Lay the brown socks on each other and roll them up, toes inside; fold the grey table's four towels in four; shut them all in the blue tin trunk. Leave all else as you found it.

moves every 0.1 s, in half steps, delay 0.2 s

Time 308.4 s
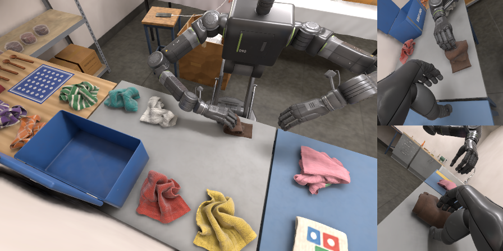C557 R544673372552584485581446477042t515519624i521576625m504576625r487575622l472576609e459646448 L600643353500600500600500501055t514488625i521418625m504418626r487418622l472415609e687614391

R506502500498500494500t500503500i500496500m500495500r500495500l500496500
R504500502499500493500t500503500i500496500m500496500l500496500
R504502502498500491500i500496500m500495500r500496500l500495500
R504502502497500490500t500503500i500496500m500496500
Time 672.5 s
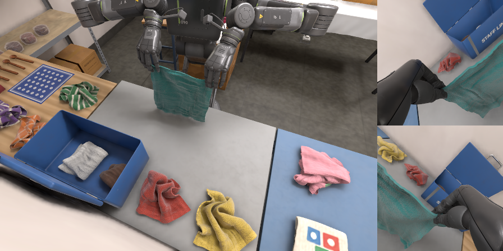C557 R465611393496598483479483404000t513541626i526549625m503551627r487547622l472549609e396584447 L516611373490598485552518583000t514460626i520447626m504450626r487453622l472451609e611577418

R485518471 L485516471e484500487
R485518468 L485518468
R484518466 L484516466
R485520468 L485518468
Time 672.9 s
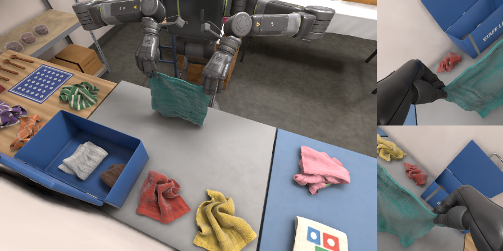C557 R462615388496598483479483404000t513541626i526549625m503551627r487547622l472549609e396587447 L514615367490598485553517583000t514460626i520447626m504450626r487453622l472451609e607578415

R485520468 L485520468
R485522468 L485524468
R485526468 L485526468
R484528469 L487528469
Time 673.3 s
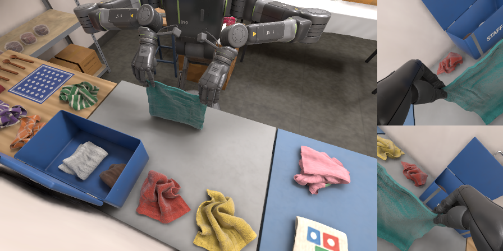C557 R460620381496598483479483404000t513541626i526549625m503551627r487547622l472549609e396590447 L511620360491598485552517583000t514460626i520447626m504450626r487453622l472451609e603580412

R487528469 L487528469
R487528469 L485528468
R487528469 L484528469
R484528469 L485530471
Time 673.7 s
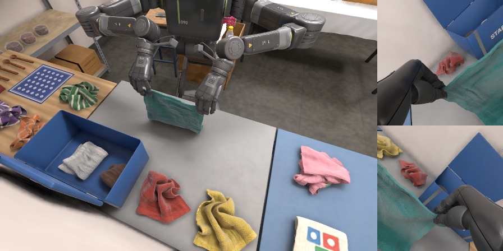C557 R457625375496598483479483404000t513541626i526549625m503551627r487547622l472549609e396593447 L509625354491598485553517583000t514460626i520447626m504450626r487453622l472451609e600582410

R484530469 L487530469e475510487
R485530471 L487530469
R488532471 L487528469
R488530471 L485528471
